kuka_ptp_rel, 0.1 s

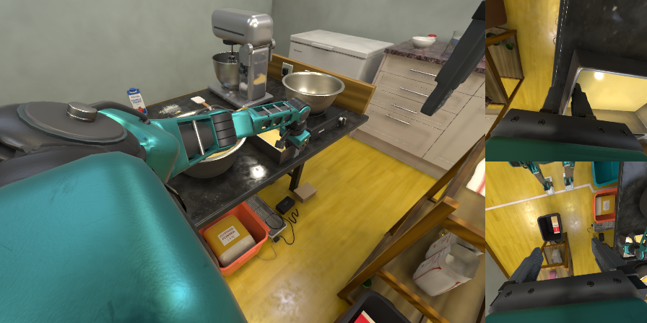R joints 128 8 -89 87 -53 97 -98, 345 40 460, 0 0 -100, 0 100 0, 94. L joints 55 35 -49 45 51 -69 3, 609 416 45, 24 9 -97, -1 100 9, 24. Torso joints 266. Camera 91 65 545, 45 58 -68, 79 -62 0

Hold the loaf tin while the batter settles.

; hold
